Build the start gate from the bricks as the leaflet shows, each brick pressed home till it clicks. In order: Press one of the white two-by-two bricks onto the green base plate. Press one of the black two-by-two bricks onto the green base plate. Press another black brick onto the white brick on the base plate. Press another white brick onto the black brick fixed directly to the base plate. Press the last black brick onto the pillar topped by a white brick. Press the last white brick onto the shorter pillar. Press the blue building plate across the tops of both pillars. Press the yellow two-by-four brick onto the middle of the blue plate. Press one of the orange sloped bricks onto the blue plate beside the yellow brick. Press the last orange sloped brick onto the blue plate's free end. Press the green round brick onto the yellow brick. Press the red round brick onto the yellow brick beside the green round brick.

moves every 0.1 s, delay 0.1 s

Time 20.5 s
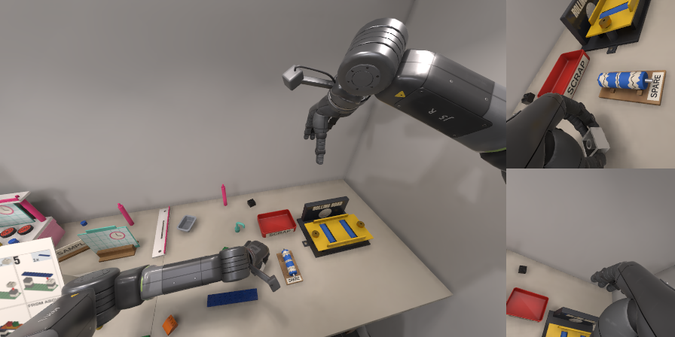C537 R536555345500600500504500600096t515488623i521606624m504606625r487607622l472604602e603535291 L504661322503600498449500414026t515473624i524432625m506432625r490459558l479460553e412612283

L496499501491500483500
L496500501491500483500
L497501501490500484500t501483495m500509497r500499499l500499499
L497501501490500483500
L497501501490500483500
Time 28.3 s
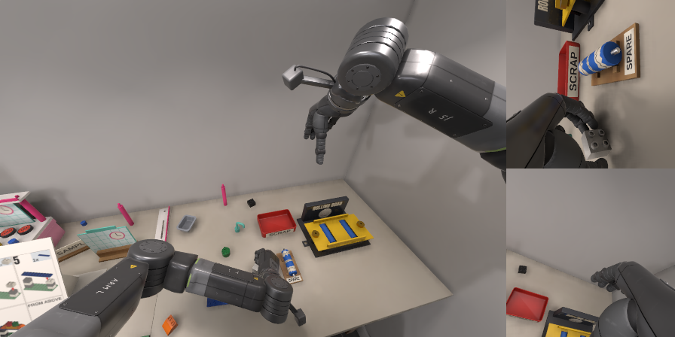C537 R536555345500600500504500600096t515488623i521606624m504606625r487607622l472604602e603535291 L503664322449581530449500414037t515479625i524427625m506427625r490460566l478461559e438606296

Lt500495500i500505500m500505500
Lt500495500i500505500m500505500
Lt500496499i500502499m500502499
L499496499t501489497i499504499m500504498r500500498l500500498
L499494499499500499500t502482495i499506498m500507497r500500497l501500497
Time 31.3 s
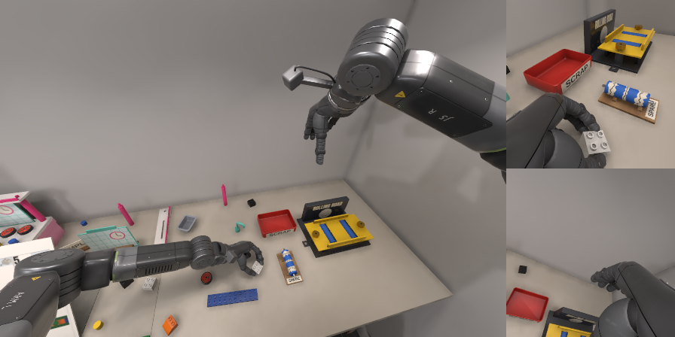C537 R536555345500600500504500600096t515488623i521606624m504606625r487607622l472604602e603535291 L501664323550581470449500414027t515474624i524433626m506433625r490457556l478458551e398597286

L500500499t500501500i500499500m500499500
Lt500501500i500499500m500499500
Lt500501500i500498500m500498500
Lt500502500i500497500m500497500
Lt500505500i500493500m500494500r500501501l500501501
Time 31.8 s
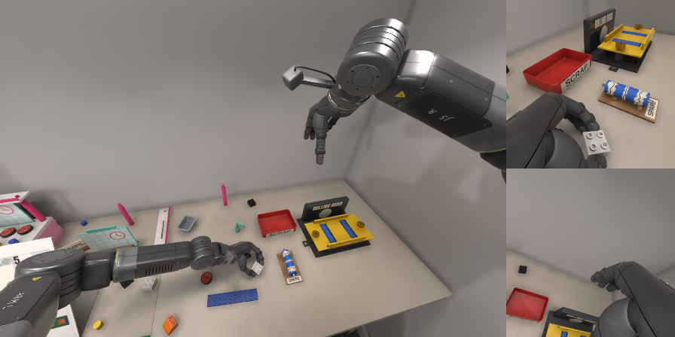C537 R536555345500600500504500600096t515488623i521606624m504606625r487607622l472604602e603535291 L501665323550581470449500414031t515477624i524431625m507431625r490457556l478458551e398597286

Lt500508500i500491500m500489500r500501502l500500503
Lm500489500r500502506l500501504
Lr500501504l501503504
Lm499496500r500503504l501502504
Lr500502503l501501504
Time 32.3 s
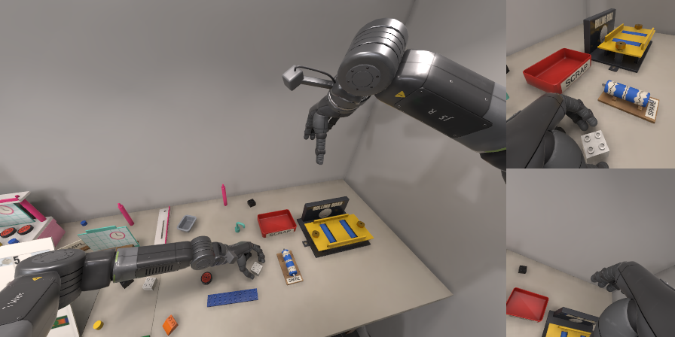C537 R536555345500600500504500600096t515488623i521606624m504606625r487607622l472604602e603535291 L501665323550581470449500414050t515485624i524421626m507418625r490459561l478461556e398597286

Lm499500500r500501503
Lm500501500
Lm500502500r500499501
Lr500499501
Lm500503500r500499501
L500499499
L500498499m500503500r500500501
L499493500
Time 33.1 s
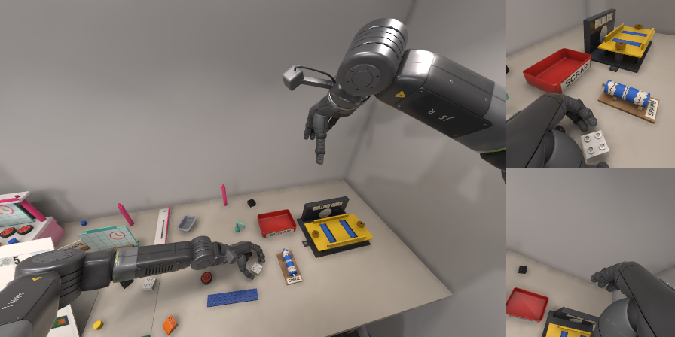C537 R536555345500600500504500600096t515488623i521606624m504606625r487607622l472604602e603535291 L501665323550581470449500414049t515485624i524421626m506420625r490460565l479461559e398597286

L497486501
L495476502
L494472502
L496479501m500499500
L499490500
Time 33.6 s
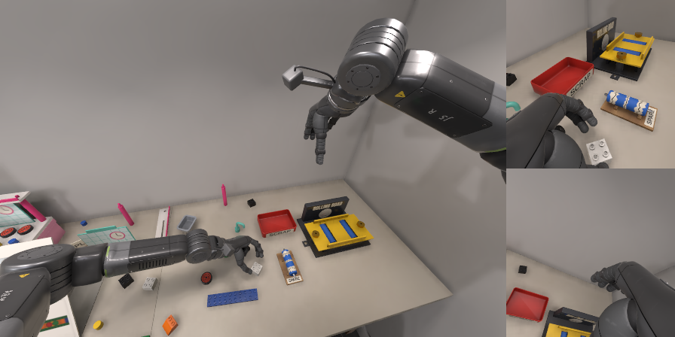C537 R536555345500600500504500600096t515488623i521606624m504606625r487607622l472604602e603535291 L500656324550581471449501414048t515485624i524421626m506422625r490460566l479461559e395593286

hold
hold
hold
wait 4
L501494499503500505500
L502490498506500510500
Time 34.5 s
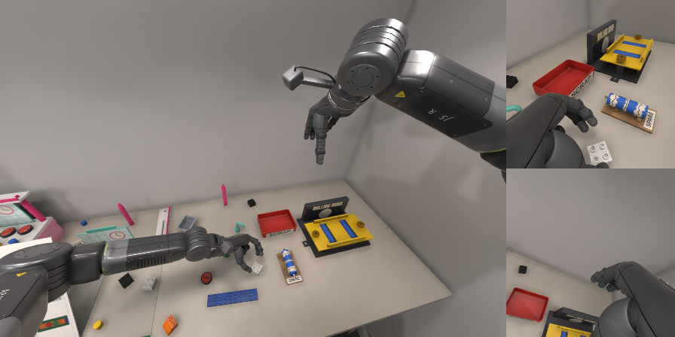C537 R536555345500600500504500600096t515488623i521606624m504606625r487607622l472604602e603535291 L500655324550581470449500414049t515485624i524421626m506421625r490460566l479461559e394592286

L503488497508500514500i500501500
L503491497509500516500
L504493497510500517500
L504495496510500517500e516500512
L504498495510500517500e518501513
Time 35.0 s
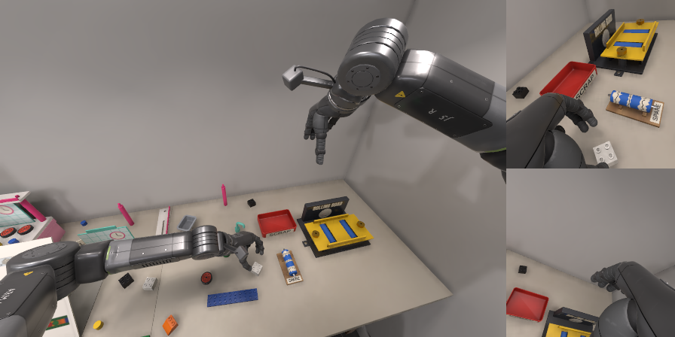C537 R536555345500600500504500600096t515488623i521606624m504606625r487607622l472604602e603535291 L500651323531593482449500414049t515485624i524422626m506421625r490460566l479461559e398594288

L504501495510500516500e521502513
L505502495510500516500
L504502496509500515500
L503501497506500511500
L501500499
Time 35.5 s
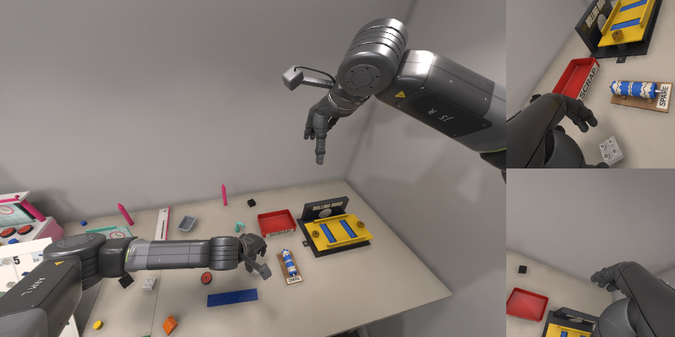C537 R536555345500600500504500600096t515488623i521606624m504606625r487607622l472604602e603535291 L501652322504600498449500414049t515485624i524422626m506421625r490460566l479461559e407595294

hold
hold
hold
L500508499
L501517498
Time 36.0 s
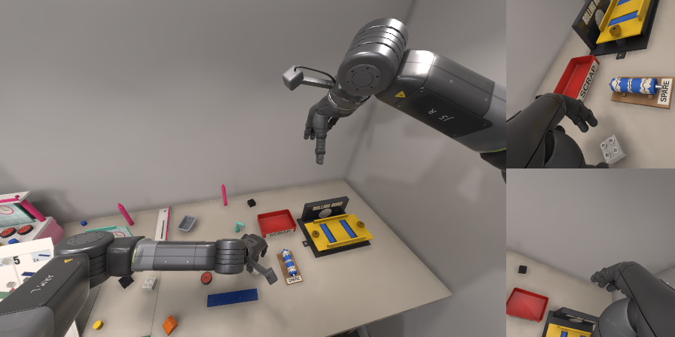C537 R536555345500600500504500600096t515488623i521606624m504606625r487607622l472604602e603535291 L501652322500600500449500414049t515485624i524422626m506421625r490460566l479461559e410595295

L502523497
L501522498t500497500i500503500m500502500
L500518499t500495500i500505500m500505500
L499513499i500505500
L500507499t500496500i500506500m500505500
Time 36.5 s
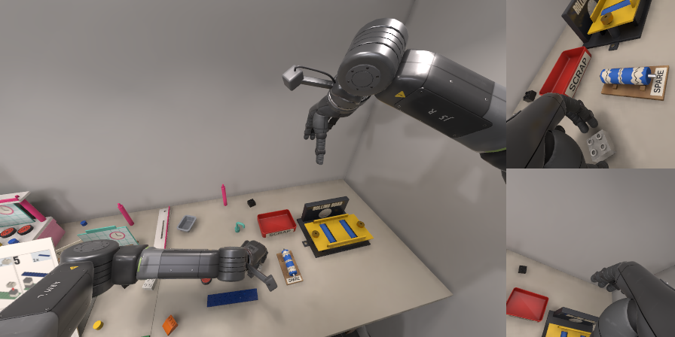C537 R536555345500600500504500600096t515488623i521606624m504606625r487607622l472604602e603535291 L502662322499600500449500414044t515483624i524425626m506423625r490460566l479461559e411600293

L500504499t500496500i500506500m500505500
Lt500496500i500506500m500505500
Lt500496500i500506500m500505500
Lt500496500i500506500m500505500
Lt500501500i499501500m500505500
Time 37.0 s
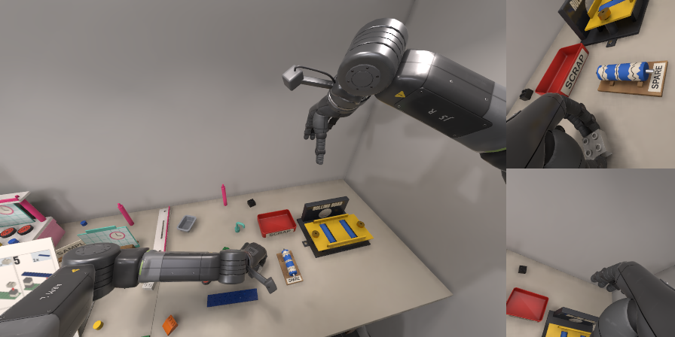C537 R536555345500600500504500600096t515488623i521606624m504606625r487607622l472604602e603535291 L502664322500600500449500414030t515477624i524433626m506431625r490460566l479461559e411601292

Lt500497499i499503499m500500499
Lt501491498i499504498m500501499r500499498l500500499
Li500504499r500500497l500500497
Lt501492499r500500497
Lt501493499r500500497l501499497
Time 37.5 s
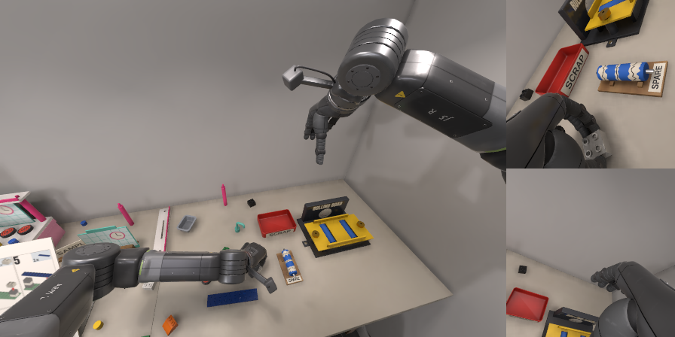C537 R536555345500600500504500600096t515488623i521606624m504606625r487607622l472604602e603535291 L502664322500600500449500414028t515477624i524434625m506433625r490460564l479461558e411601292

L499492499i499505499m500503499r500500497e499495503
L499481498r500500497l500499498e497490506
L498468497e494485508
L496460496e492482508
L495456495500501500500r499499499l500499498e491480508
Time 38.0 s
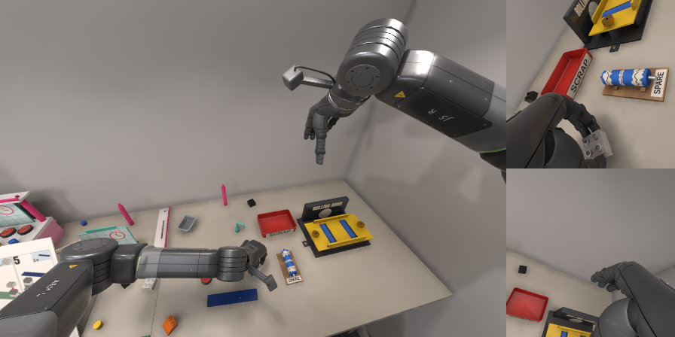C537 R536555345500600500504500600096t515488623i521606624m504606625r487607622l472604602e603535291 L502658321500600500449500414028t515477624i524434626m506433625r490460560l479460554e410598294

L494457494e491481507
L494462493e492483506
L495468494r500499499e494485505
L496478496
L498489498
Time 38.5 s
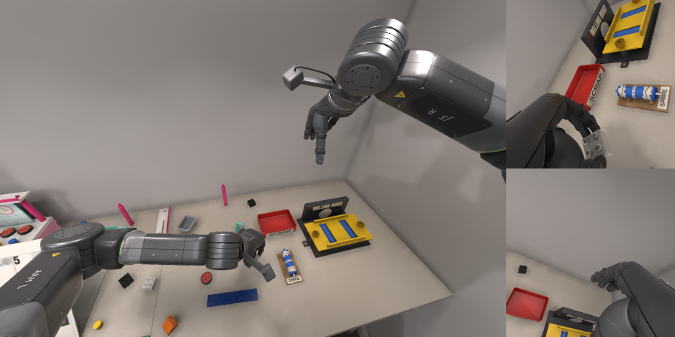C537 R536555345500600500504500600096t515488623i521606624m504606625r487607622l472604602e603535291 L499639319500600500448500414028t515477624i524434626m506433625r490459559l478459553e407589297

hold
hold
hold
B500500503
B499501510
B497503522
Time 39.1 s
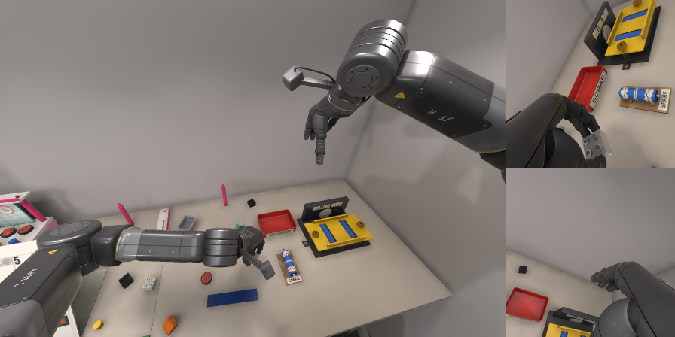C537 R536555345500600500504500600096t515488623i521606624m504606625r487607622l472604602e603536291 L499637319500600500448500414028t515477624i524434626m506433625r490458558l478459552e406588297

B496505534
B495506545
B494508555
B492509563
B491510570
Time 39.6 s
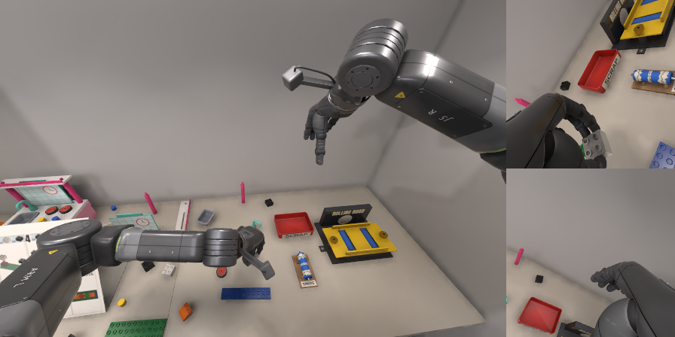C537 R536555345500600500504500600096t515488623i521606624m504606625r487607622l472604602e603535291 L498637319500600500448500414028t515477624i524434626m506433625r490458558l478459552e406588297

B491510576
B491510578
B490510580
B490510581
B490510579
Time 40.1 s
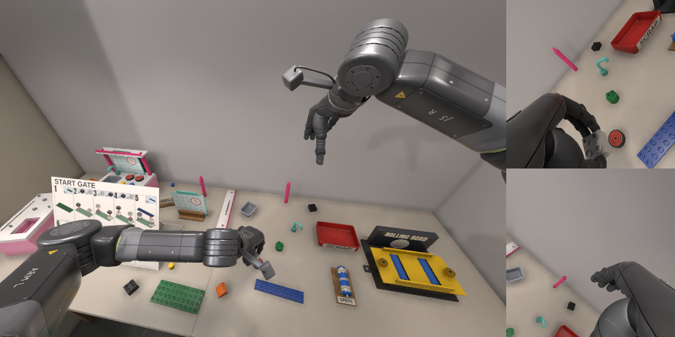C537 R536555345500600500504500600096t515488623i521606624m504606625r487607622l472604602e603535291 L499637319500600500448500414028t515477624i524434626m506433625r490458558l478459552e406588297

B491510574
B492510570
B493509562
B494507553
B495506543
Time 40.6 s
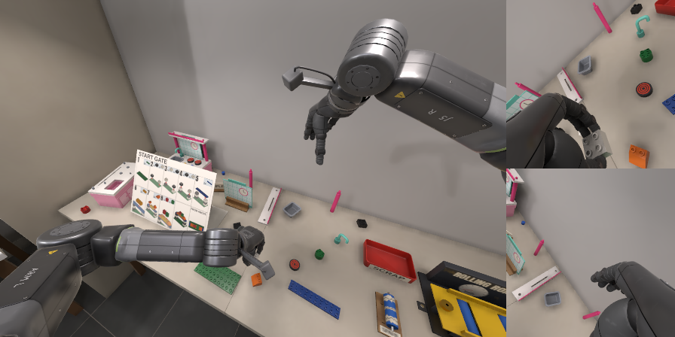C537 R536555345500600500504500600096t515488623i521606624m504606625r487607622l472604602e603535291 L499637319500600500448500414028t515477624i524434626m506433625r490458558l478459552e406588297

B496504534
B497503521
B499501509
hold
hold
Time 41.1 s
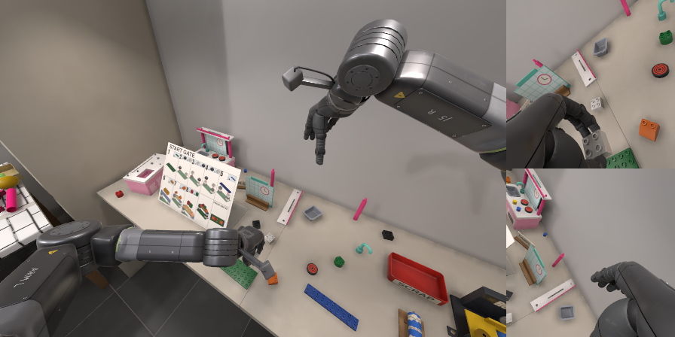C537 R536555345500600500504500600096t515488623i521606624m504606625r487607622l472604602e603536291 L499637319500600500448500414028t515477624i524434626m506433625r490458558l478459552e406588297

hold
hold
hold
hold
hold
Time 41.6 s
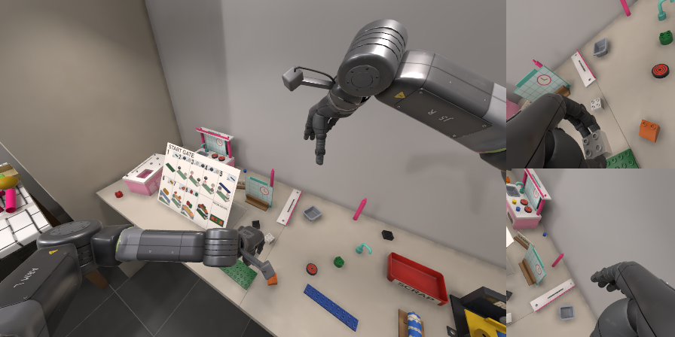C537 R536555345500600500504500600096t515488623i521606624m504606625r487607622l472604602e603536291 L499637319500600500448500414028t515477624i524434626m506433625r490458558l478459552e406588297

hold
L498512497
L495526495
L492539493
L492540493
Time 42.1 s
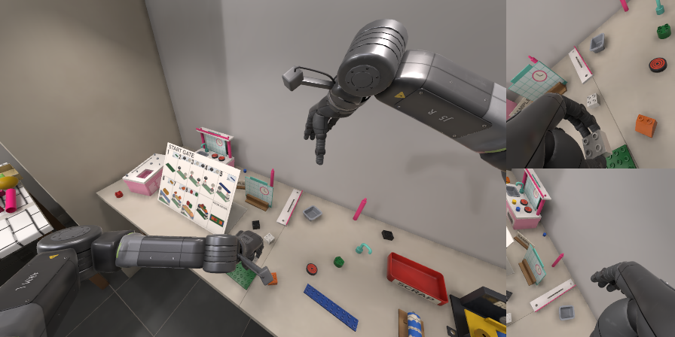C537 R536555345500600500504500600096t515488623i521606624m504606625r487607622l472604602e603536291 L497643318500600500449500414028t515477624i524434626m506433625r490458558l478459552e405591296

L493538493500501500500e495514488
L495529495
L497517497
hold
hold
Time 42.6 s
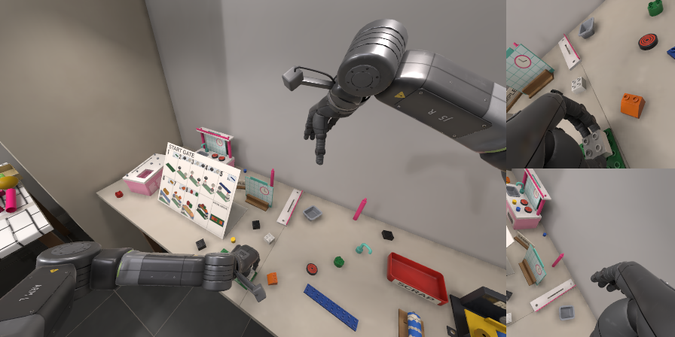C537 R536555345500600500504500600096t515488623i521606624m504606625r487607622l472604602e603536291 L495658316500600500448500415028t515477624i524434626m506433625r490458558l478459552e404597290

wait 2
L499502498500501499500t501491498i499506498m500504499l500500501
L499505497t501482495i499510497m499508497
L499508497t503472491i498514495m499512495
L500507498t503472491i498515495r500499499l501500499
L500506499t503472491m500512495r500499498
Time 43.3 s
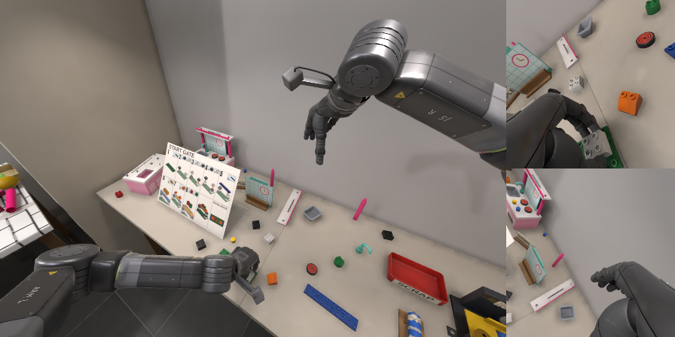C537 R536555345500600500504500600096t515488623i521606624m504606625r487607622l472604602e603536291 L495660315500600500447500415026t514476624i524435625m506434625r490458558l478459553e403598289

L500504499l500499498
L500503500
L500502499
L499501499
L499501499
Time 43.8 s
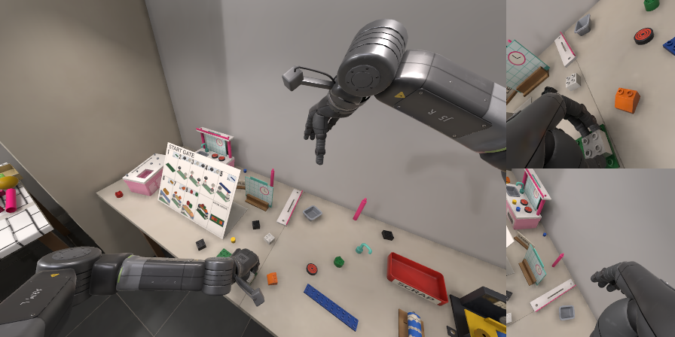C537 R536555345500600500504500600096t515488623i521606624m504606625r487607622l472604602e603536291 L495662315500600500447500415026t514475624i525435625m506434624r490457556l478458551e403599288

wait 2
L500501500
L500500501500499500500
L500500501
L500500500
L500501499
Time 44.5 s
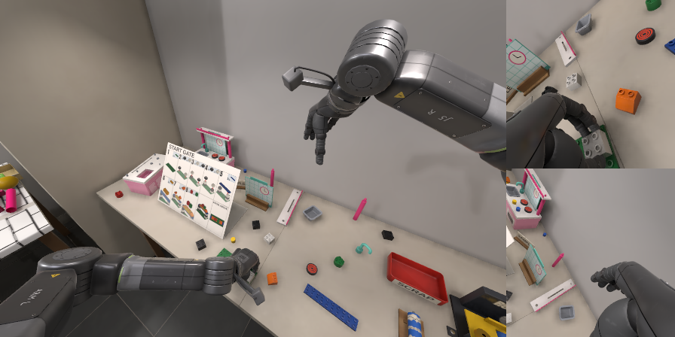C537 R536555345500600500504500600096t515488623i521606624m504606625r487607622l472604602e603536291 L495662316501600500448500415026t514476624i524436625m506434624r490457556l478458551e404600289

hold
hold
L499503499t505472491m499512496
L499506499
L499509499
L499511499
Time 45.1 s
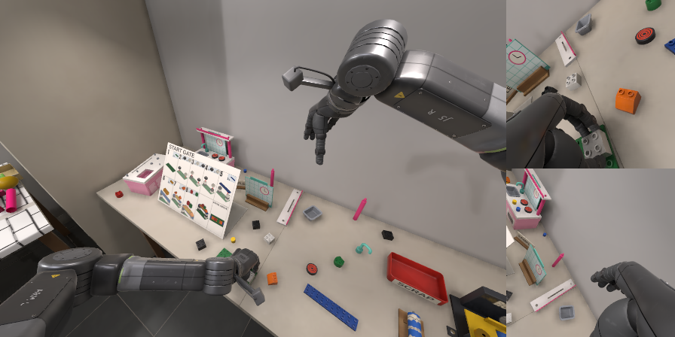C537 R536555345500600500504500600096t515488623i521606624m504606625r487607622l472604602e603536291 L495663316501600500448501415026t514476624i524436625m506434624r490457556l478458551e404600288

L499510498
Lt503471491
hold
hold
L499504499t502485497i499507498m500506498
L499499498t501500500i500500501m500501500
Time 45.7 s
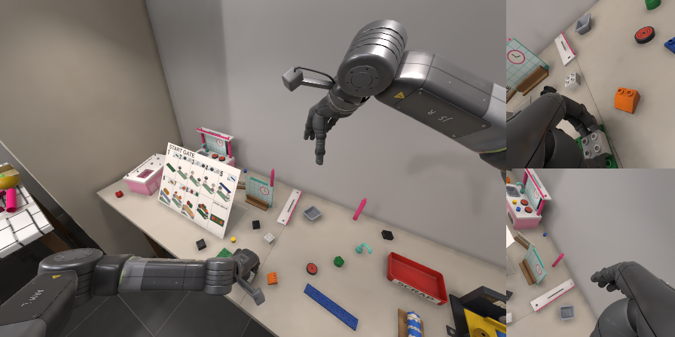C537 R536555346500600500504500600096t515488623i521606624m504606625r487607622l472604602e603536292 L495663316501600500448500415026t514476624i524436625m506434624r490457556l478458551e404600289

L499498498t500501500i500499500m500499500
Lt500501500i500499500m500499500
Lt500501500i500498500m500498500
Lt500502500i500497500m500497500
Lt500507500i500490500m500492500r500501502l501502502
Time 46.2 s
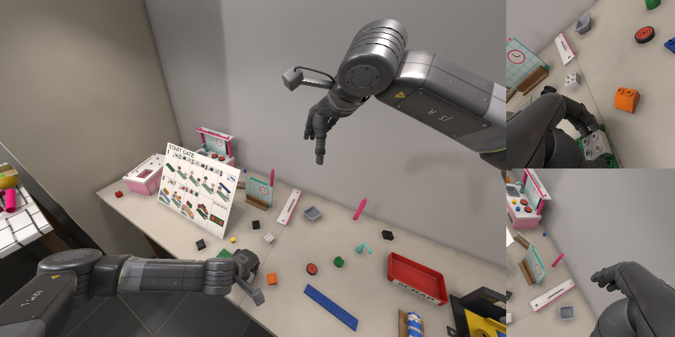C537 R536555345500600500504500600096t515488623i521606624m504606625r487607622l472604602e603536291 L495663315501600500448500415031t514479624i525433626m506431625r490457556l478458551e404600288

Lt501507500i499489500m500491500r500502506l500501503
Lt501504500l500502505
hold
L500496500r500500502
L500483500500499501500r500500502l501500502e500492507
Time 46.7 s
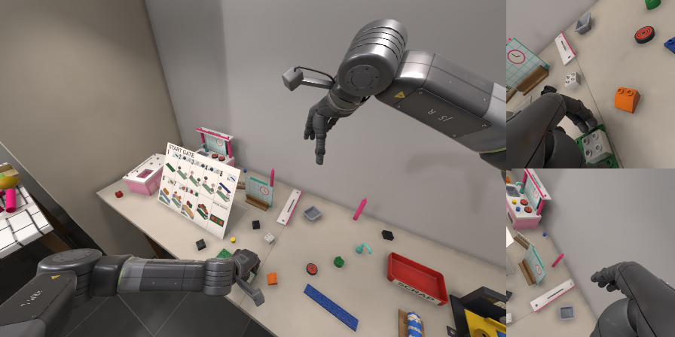C537 R536555345500600500504500600096t515488623i521606624m504606625r487607622l472604602e603536291 L495663315501600500448500415048t515485624i524422626m506422625r490459562l478460556e404600288

L500472504500497501500r500500502e501487511
L502469519501492501500r500500502l501500502e507487514
L504475535500487500500r500500502e514490515
L506482546500484500500l500500501e520493516
L506488550500484500500l500500501e523495516
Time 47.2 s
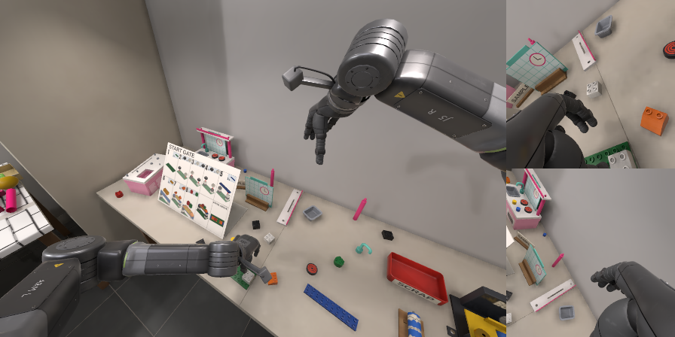C537 R536555345500600500504500600096t515488623i521606624m504606625r487607622l472604602e603536291 L496652325500600500459500409048t515485624i524422626m506422625r490459565l479461559e406596293

L506492551501484500500e525496515
L506493551501484500500
L506493551501484500500
L506495552500484500500
L505499550500484500500
